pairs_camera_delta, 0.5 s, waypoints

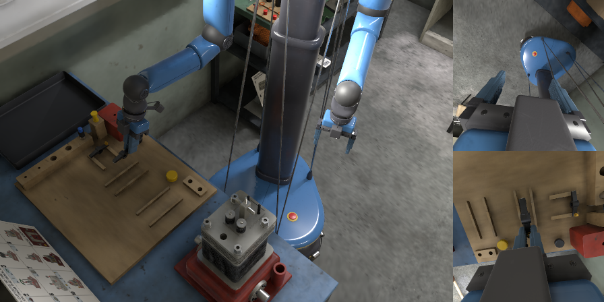R -302 -12 1459, -20 75 63, -73 -54 41, 11. L 342 -23 1502, -2 63 78, -93 -29 21, 94. Base. Camera 2040, 2 -63 -78

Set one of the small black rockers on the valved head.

R: position x=+121 y=+8 z=-152 rotation rx=-0.2 ry=+0.2 rz=-0.3 grip=-11 | L: position x=+0 y=+0 z=+0 rotation rx=-0.1 ry=+0.0 rz=+0.0 | base forward=+0 left=+0 turn_left=+0.0
